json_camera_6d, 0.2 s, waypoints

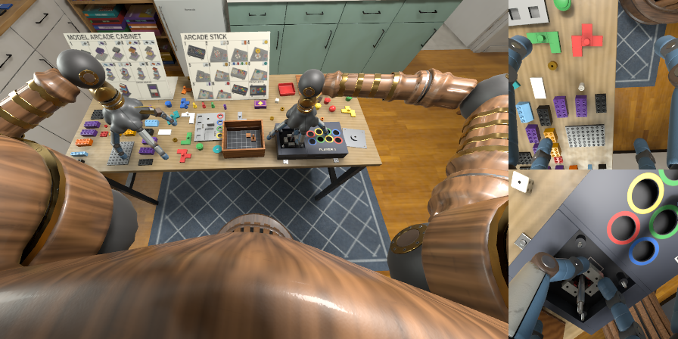R 201 -156 796, 7 41 91, 4 91 -42, 24, tips 0 -21 179, 132 0 168, 0 23 179, -132 0 168. L -410 -122 663, 0 41 91, 69 66 -30, 195, tips 0 110 179, 110 0 179, 0 -110 179, -110 0 179. Base. Camera 1523, 0 -41 -91
{"right": {"position": [0.201, -0.156, 0.796], "rotation": [0.997, -0.063, -0.046, 0.038, 0.908, -0.416], "gripper": 0.024, "thumb": [0.000, -0.021, 0.179], "index": [0.132, 0.000, 0.168], "middle": [0.000, 0.023, 0.179], "ring": [-0.132, 0.000, 0.168]}, "left": {"position": [-0.410, -0.122, 0.663], "rotation": [0.719, -0.634, 0.285, 0.695, 0.655, -0.296], "gripper": 0.195, "thumb": [0.000, 0.110, 0.179], "index": [0.110, 0.000, 0.179], "middle": [0.000, -0.110, 0.179], "ring": [-0.110, 0.000, 0.179]}, "base": [0.000, 0.000, 0.000]}

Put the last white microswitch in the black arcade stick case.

{"right": {"position": [0.202, -0.151, 0.805], "rotation": [0.997, -0.062, -0.046, 0.038, 0.909, -0.415], "gripper": 0.009, "thumb": [0.000, -0.019, 0.178], "index": [0.132, 0.000, 0.168], "middle": [0.000, 0.020, 0.178], "ring": [-0.132, 0.000, 0.168]}, "left": {"position": [-0.410, -0.122, 0.663], "rotation": [0.716, -0.638, 0.285, 0.699, 0.652, -0.295], "gripper": 0.195, "thumb": [0.000, 0.110, 0.179], "index": [0.110, 0.000, 0.179], "middle": [0.000, -0.110, 0.179], "ring": [-0.110, 0.000, 0.179]}, "base": [-0.001, 0.000, 0.001]}
